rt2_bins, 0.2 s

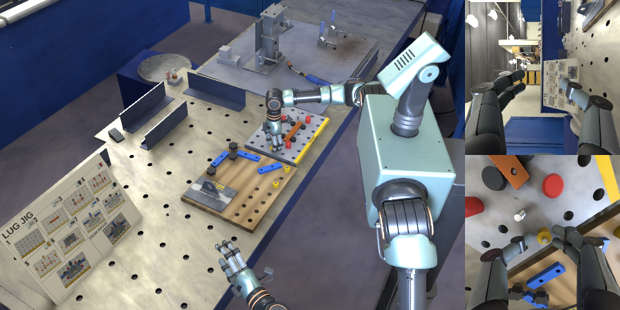R 390 -526 31, 0 3 -100, -49 87 3, 31, tips 0 -26 146, 12 23 146, -12 23 146. L 501 200 256, 65 -76 2, 5 2 -100, 55, tips 0 37 145, 12 -35 146, -12 -35 146. Base. Camera 364 915 1283, 10 -73 -67, -99 -11 -3

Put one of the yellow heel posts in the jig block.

0 128 128 140 128 128 128 192 128 129 128 128 128 128 128 128 128 128 128 128 128 128 128 143 128 128 128 128 128 128 128 128 128 128 128 128
